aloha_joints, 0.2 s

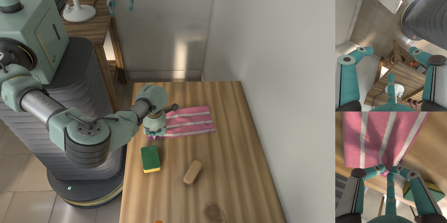R joints 90 43 -110 108 -116 77 -47, 464 -197 832, 0 10 -99, -1 -99 -10, 11, tips 0 -24 147, 8 2 146, -8 3 146. L joints 129 72 -99 134 -106 127 -95, 298 322 1095, 0 0 -100, -42 -91 0, 89, tips 0 53 147, 45 -26 147, -46 -27 147. Torso joints 352. Camera 503 -720 1602, 1 63 -77, 100 -2 0
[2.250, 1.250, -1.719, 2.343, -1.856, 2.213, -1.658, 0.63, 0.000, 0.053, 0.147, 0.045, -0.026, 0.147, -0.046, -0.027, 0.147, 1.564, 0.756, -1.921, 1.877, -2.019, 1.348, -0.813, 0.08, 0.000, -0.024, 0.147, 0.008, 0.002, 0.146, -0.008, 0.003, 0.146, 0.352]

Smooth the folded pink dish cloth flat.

[2.250, 1.250, -1.719, 2.343, -1.856, 2.213, -1.658, 0.63, 0.000, 0.053, 0.147, 0.045, -0.027, 0.147, -0.046, -0.026, 0.147, 1.559, 0.760, -1.923, 1.875, -2.023, 1.344, -0.811, 0.00, 0.000, -0.024, 0.147, 0.003, 0.002, 0.144, -0.003, 0.002, 0.144, 0.352]
